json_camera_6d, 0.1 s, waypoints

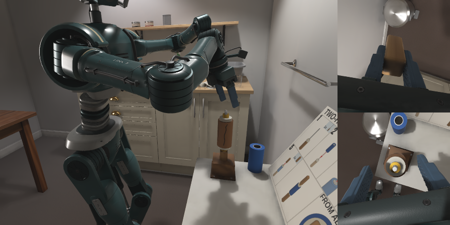R 204 -42 708, 38 84 39, 26 31 -92, 72. L 211 -180 906, 35 91 23, -89 25 38, 27. Base. Camera 1291, -4 -94 -34
{"right": {"position": [0.204, -0.042, 0.708], "rotation": [0.889, -0.446, 0.099, 0.256, 0.306, -0.917], "gripper": 0.072}, "left": {"position": [0.211, -0.180, 0.906], "rotation": [-0.291, 0.342, -0.894, -0.890, 0.246, 0.384], "gripper": 0.027}, "base": [0.000, 0.000, 0.000]}

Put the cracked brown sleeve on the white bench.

{"right": {"position": [0.207, -0.042, 0.712], "rotation": [0.889, -0.449, 0.093, 0.253, 0.310, -0.917], "gripper": 0.072}, "left": {"position": [0.211, -0.181, 0.905], "rotation": [-0.301, 0.339, -0.891, -0.891, 0.232, 0.389], "gripper": 0.019}, "base": [0.000, 0.000, 0.000]}
